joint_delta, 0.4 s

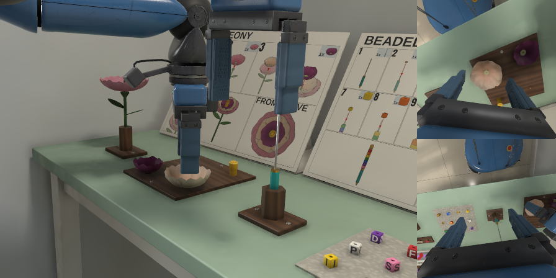R joints -15 -3 116 0 -113 15, 394 -133 191, 0 0 -100, 0 100 0, 94. L joints -21 10 77 0 -87 -15, 466 65 59, 0 0 -100, 59 81 0, 90. Torso joints 803. Base. Camera 25 -468 265, 65 72 -25, 74 -67 3

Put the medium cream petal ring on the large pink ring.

L501504466501531499500 B500500500
